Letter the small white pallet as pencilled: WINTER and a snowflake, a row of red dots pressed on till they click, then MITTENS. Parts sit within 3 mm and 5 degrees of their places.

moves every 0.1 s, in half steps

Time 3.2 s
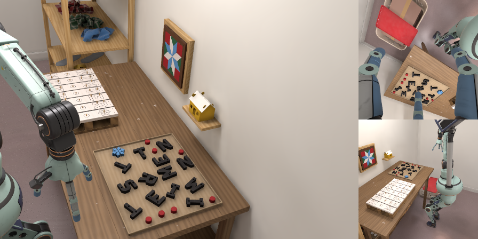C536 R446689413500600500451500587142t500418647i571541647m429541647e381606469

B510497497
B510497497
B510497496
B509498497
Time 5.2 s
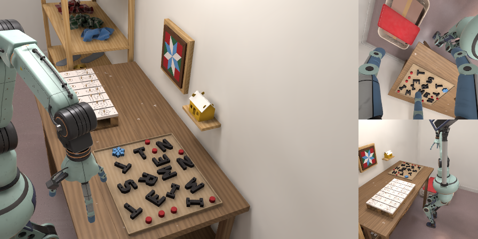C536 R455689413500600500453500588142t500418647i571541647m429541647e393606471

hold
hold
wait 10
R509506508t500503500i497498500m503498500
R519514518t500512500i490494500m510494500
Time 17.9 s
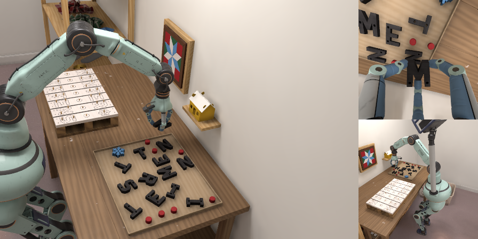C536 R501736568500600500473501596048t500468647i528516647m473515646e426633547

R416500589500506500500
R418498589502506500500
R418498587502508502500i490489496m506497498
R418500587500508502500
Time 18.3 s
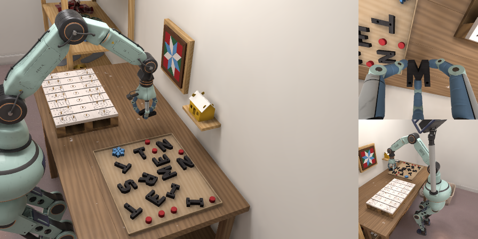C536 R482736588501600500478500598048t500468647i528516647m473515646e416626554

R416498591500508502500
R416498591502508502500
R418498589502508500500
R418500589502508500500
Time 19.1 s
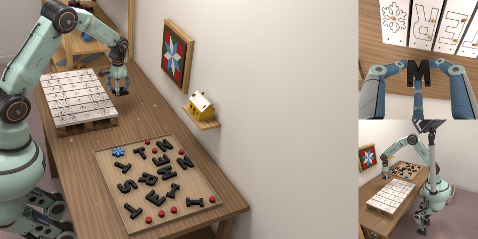C536 R446735628501600499490501600048t500468647i528516647m473515646e402624569

R418500589502508502500
R418500589502508502500
R418498587500508500500
R418498587500506500500
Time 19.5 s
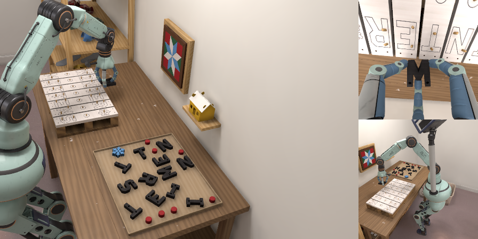C536 R427735648500600499497501600048t500468647i528516647m473515646e396628579

R418498587502506502500
R420500587502506502500
R417500591502506500500
R418500589502506500500
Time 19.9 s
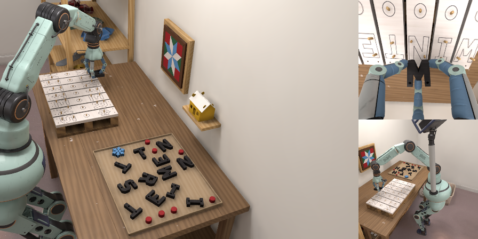C536 R409735667500600499501501600048t500468647i528516647m473515646e389635591

R418500589502506500500
R421504585502506500500
R431514573
R449522557502502500500
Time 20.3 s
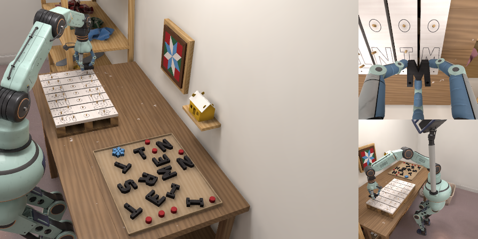C536 R392736686500600500505500600048t500468647i528516647m473515646e381648603

R470524535
R487522516500502500500
R495512503
R500504500502500500500
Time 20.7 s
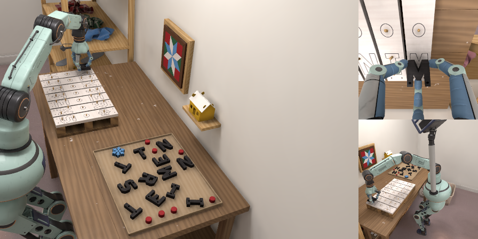C536 R387740691500600500507500600048t500468647i528516647m473515646e378654607

hold
hold
Ri489490496m505495499
R498504500
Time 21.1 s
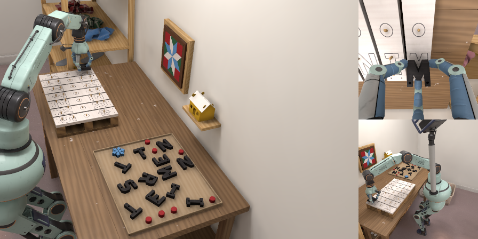C536 R387740691500600500507500600048t500468647i528516647m473515646e379653607

R494508499498502500500
R492510498
R494510499500502500500
R498508500
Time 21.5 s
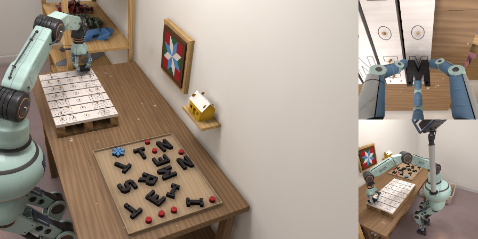C536 R386742690500600500508500600048t500468647i528516647m473515647e378654607

R500508500
R500510500
R500510500
R500510500
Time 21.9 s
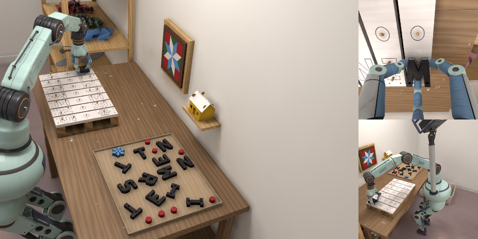C536 R386744690500600500508500600048t500468647i528516647m472515647e378655608

R500508500i490490496m507497498
R502508500
R502508500
hold
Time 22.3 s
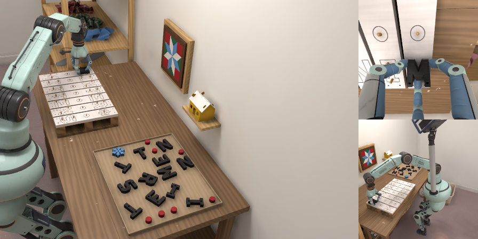C536 R386746690500600500508500600048t500468647i528516647m473515647e378655608

R500502500
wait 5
R500502502
hold
hold
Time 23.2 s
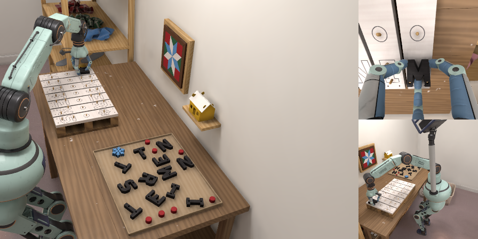C536 R386746690500600500508500600048t500468647i528516647m473515647e378656608

Ri491491496m505497498
Rt500504499i496496499m502498499
Rt500499500i501500500m499500500
Rt500497500i502501500m498501500
Rt500496500i504502500m496503500
Rt500495500i505503500m495504500
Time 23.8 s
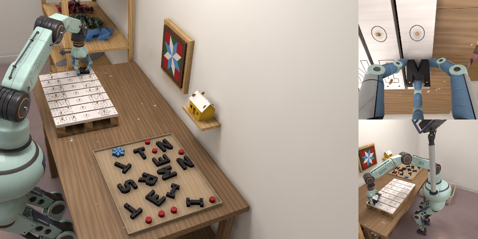C536 R386747690500600500508500600055t500464647i531518647m470517647e378656608

Rt500497500i503502500
hold
hold
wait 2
R500490500
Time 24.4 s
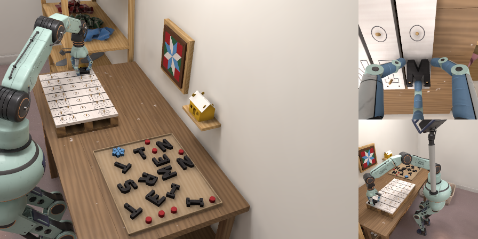C536 R386747690500600500508500600061t500461647i533519647m467519647e378656608

R502478500
R505466495
R509454486
R527458461500496500500
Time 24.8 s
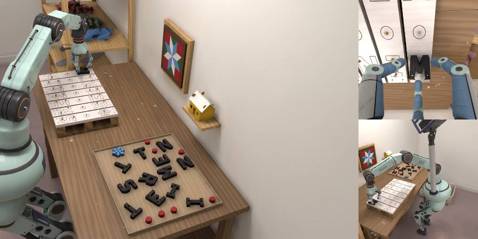C536 R387740689500600500508500600061t500461647i533519647m467519647e379651606

R549468435500494500500
R563480413498492500500
R572490401498492500500
R575498395500490500500
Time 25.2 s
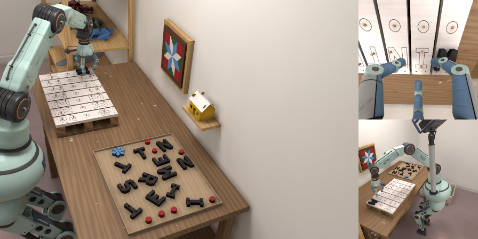C536 R400735671500600500502500600061t500461647i533519647m467519647e385636593

R572500399500490500500
R575500397498490500500
R574500399498488500500
R574500399498488500500
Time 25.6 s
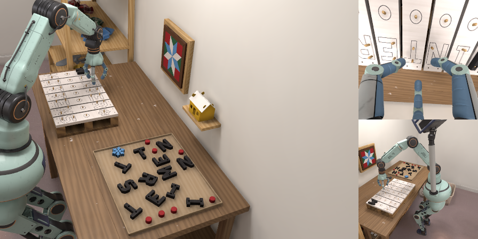C536 R416735649500600501494499600061t500461647i533519647m467519647e392625578

R575500397498488500500
R572502399498488500500
R572502399498486500500
R575500397498486500500
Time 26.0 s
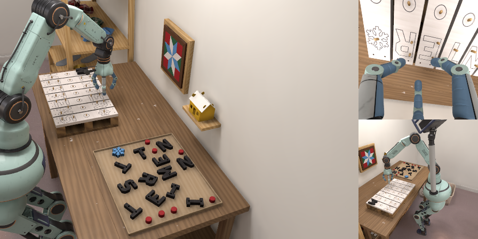C536 R433735626500600500484500599061t500461647i533519647m467519647e396620566

R577500398498486498500
R574500399498486498500
R574500399500486500500
R574502399500486500500
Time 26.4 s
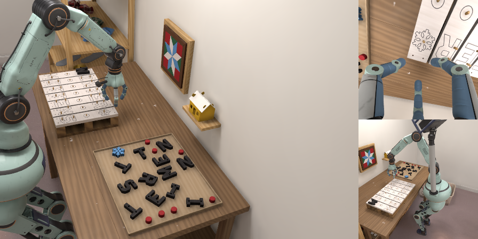C536 R449735603500600501473499596061t500461647i533519647m467519647e400617556

R577504398498486500500
R577508398498486500500
R577512398498486498500
R574516399498486498500
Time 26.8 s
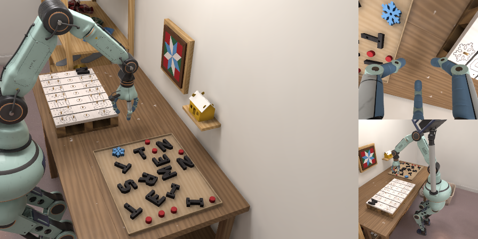C536 R466737580500600501463499593061t500461647i533519647m467519647e406618549

R574518401498486498500
R574520399498486500500
R576520400498488500500
R576522400498488498500
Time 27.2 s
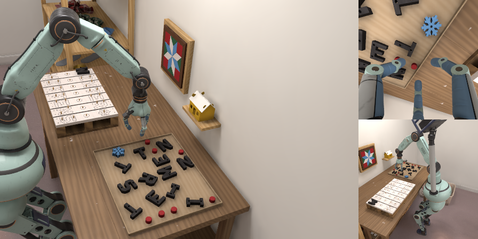C536 R482741557499600500454499589061t500461647i533519647m467519647e416623542

R576522400498486498500
R574522399498488498500
R574522399500488500500
R574520401500488500500
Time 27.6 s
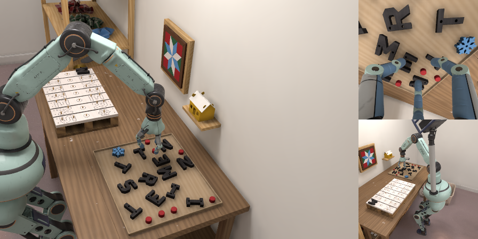C536 R498746535499600501446499584061t500461647i533519647m467519647e428631534

R576520400498490498500
R574522401498490498500
R574524401498490498500
R565526414498492498500
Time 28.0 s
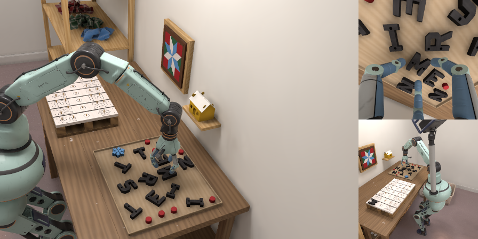C536 R515750512499600500439499579061t500461647i533519647m467519647e439645523

R554528428498494498500
R537528451
R520526474500498500500
R508516491
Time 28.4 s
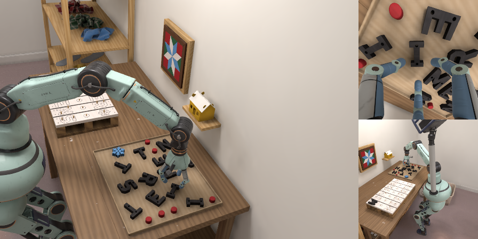C536 R523756501499600500436499577061t500461647i533519647m467519647e446657516

R502506498
R500500500498500498500
R500500500
hold
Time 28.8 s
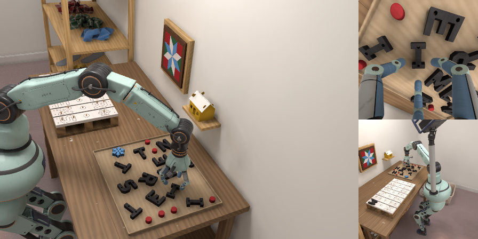C536 R523757500500600500436500577061t500461647i533519647m467519647e446657516

Rt500503500i497499500m502499500
R500504500t500513500i489494500m511494500
R500510500
R500512500t500502499i497498499m502499499
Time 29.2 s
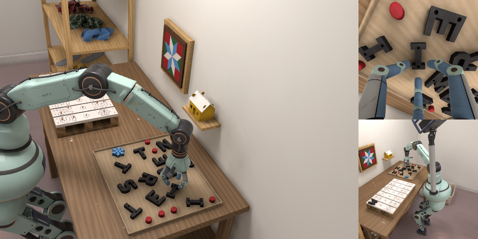C536 R523759500500600500436500577040t500473647i525514647m475514647e446658516

R498512500500498500500t500506498i492495497m507496497
R498518500t500501500i498499500m501499500
R500524500t500506499i494497499m506497499
R502522500t500506498i493496497m507496498
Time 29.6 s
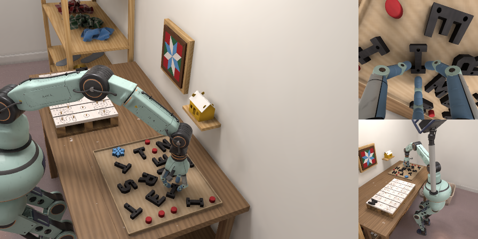C536 R523763500500600500436500576032t500476646i520512646m479512646e447660516

R500516500t500509497i490494496m510494496
R500508500t500498501i502501501m498501501
Ri506503503m495503503
Ri508505503m494504503
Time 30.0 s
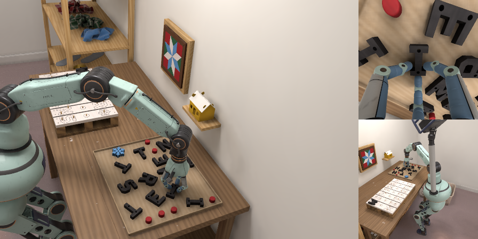C536 R523764500500600500436500576031t500476646i520511646m480512646e447661516

Rt500498501i504502501m497502501
Rt500501501i499500501m501499501
Rt500504500i496498500m504498500
Rt500505500
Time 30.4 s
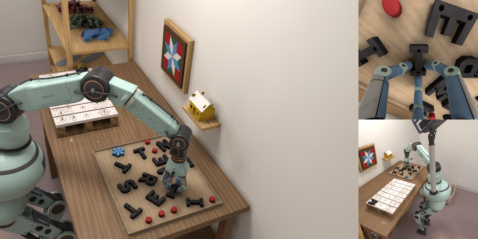C536 R523764500500600500436500577029t500478647i520511647m480511647e447661516

Rt500505500i495497500m505497500
Rt500505500i496498500m504497500
Rt500505500i496498500m504497500
Rt500505500i496497500m505497500
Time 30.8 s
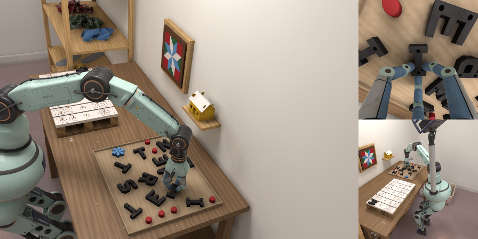C536 R523764500500600500436500577019t500483647i516509647m484509647e447661516

Rt500500499i496497500m501500500
Rt500499500i495497500
Rt500504498i496499498m506497497
Rt500508497i493497496m510494495
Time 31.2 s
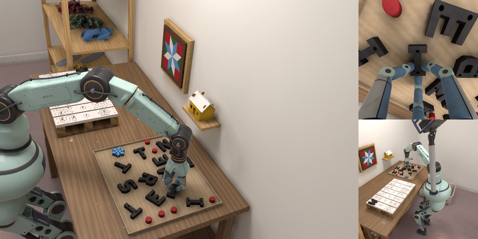C536 R523764500500600500436500577017t500484646i514507647m484509647e447661516

Rt500511496i490495494m514491493
Ri489494494
Rt500507497i492496496m510493495
Rt500506497i493497496m509494495
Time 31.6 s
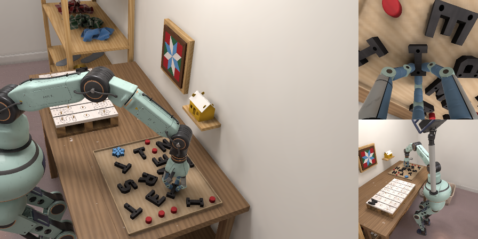C536 R523764500500600500436500577016t500485646i513507647m485509647e447661516

Rm509493495
hold
hold
hold
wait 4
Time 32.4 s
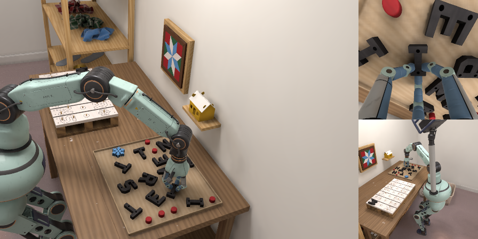C536 R523764500500600500436500577016t500485646i513507646m485509647e447661516

R500492500
R500480500
R495464505500502500500
R489450514
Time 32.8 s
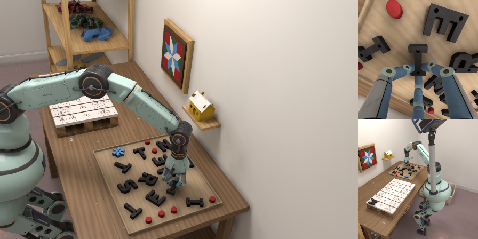C536 R523759501500600500436500577016t500485646i513507646m485509647e446658516

R473448539500504500500
R453454568500506500500m508492496
R439464587500508502500
R433472596502510502500t500508497i491496496m510491494
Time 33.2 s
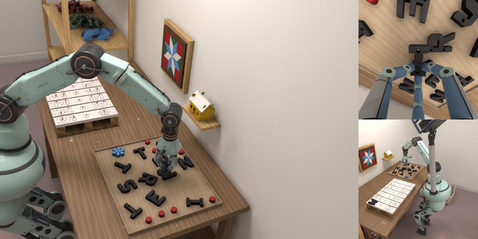C536 R512749517500600500440501580016t500485646i513507646m485508647e438644524

R432476600502510502500m512491493
R430478602500512502500t500509496i490495495
R429480604500512500500m512491493
R430480602502512500500
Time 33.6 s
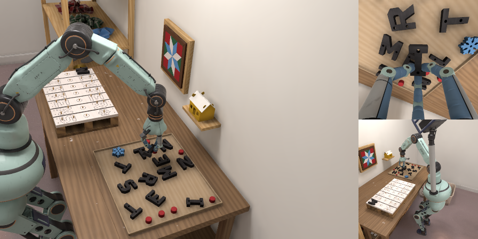C536 R497745539501600500448501585015t500485646i513507646m485508647e427631535

R430480600502512502500
R430480600500514502500
R432480600500514502500
R432480600502514502500
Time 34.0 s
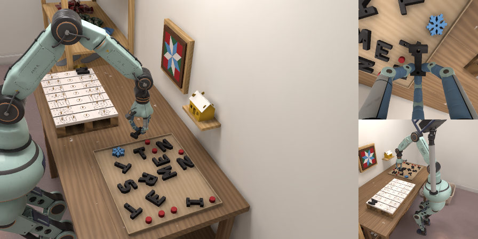C536 R481740562501600499457501590015t500485646i513507646m485508647e416623543

R430480602502514502500
R430480602502514502500
R430484602502514502500
R430488602502514500500
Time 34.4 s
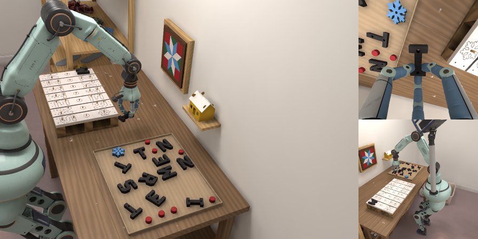C536 R466736584500600500467500594015t500485646i513507646m485508647e407619550

R429490604502514500500
R431494602500514502500
R431498602500516502500
R429500604502516500500
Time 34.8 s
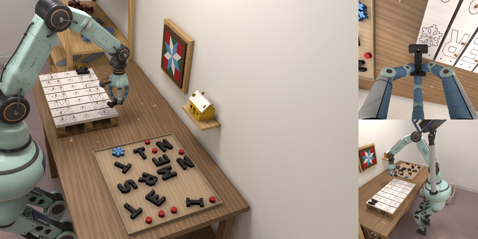C536 R450735607500600499478501598015t500485646i513507646m485508647e402618558

R430500602502514500500
R431500602502512502500
R431500602502514502500
R429500604502514500500
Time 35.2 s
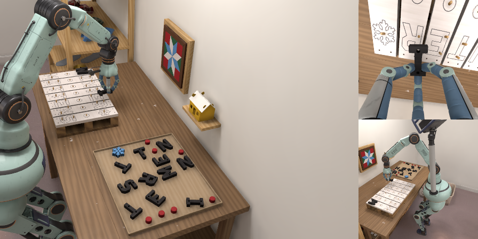C536 R434735630500600499488501599015t500485646i513507646m485508647e398621568

R430500602502512500500i491495496
R429500604502512500500
R429502604502512502500
R430502602502512502500
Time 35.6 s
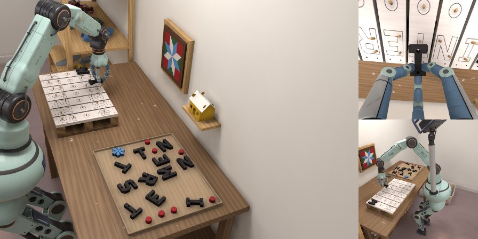C536 R419735653500600500498500600015t500485647i513507646m485508647e393627580

R429502604500510500500t499508496i493496496m511491494
R431504602500508500500t499509496i492496495m512491493
R440512590502508500500t499509496
R450518571502506500500t499509496
